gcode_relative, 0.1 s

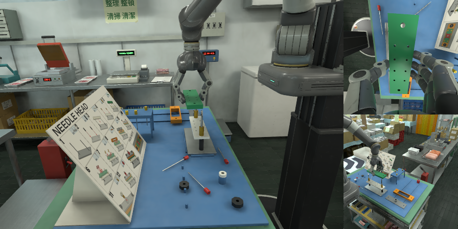R 468 55 217, 0 1 -100, 100 2 0, 52, tips 0 -40 176, 30 36 178, 0 36 178, -30 36 178. Base. Camera 541 902 458, 1 -94 -35, -100 0 -3

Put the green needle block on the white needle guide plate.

G91 G1 X-7.8 Y-0.1 Z-1.7 A-0.1 B-0.3 C0.0 S37.4
